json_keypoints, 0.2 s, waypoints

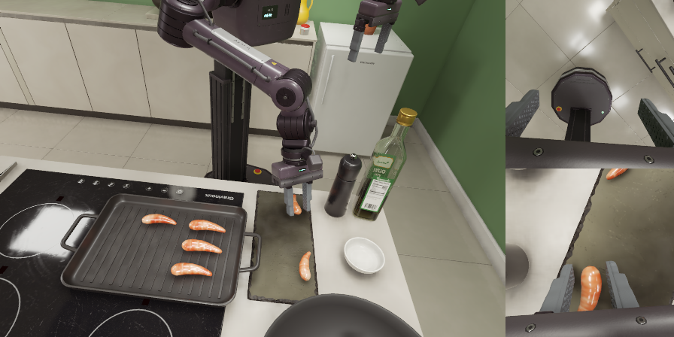R 636 -350 28, 35 -11 -93, -29 -96 0, 35. L 512 -27 307, 0 0 -100, 0 -100 0, 110. Camera 924 -775 567, -56 51 -65, 64 77 6
{"right": {"points": [593.7, -337.1, 139.5, 644.1, -323.7, 28.0, 628.0, -376.1, 27.9]}, "left": {"points": [512.2, -27.8, 426.8, 511.9, -92.5, 306.6, 512.0, 37.5, 307.0]}}

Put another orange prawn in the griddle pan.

{"right": {"points": [593.4, -336.1, 135.1, 643.3, -324.7, 23.4, 627.9, -374.8, 23.7]}, "left": {"points": [511.8, -27.5, 426.9, 511.6, -92.3, 306.8, 511.6, 37.7, 307.0]}}
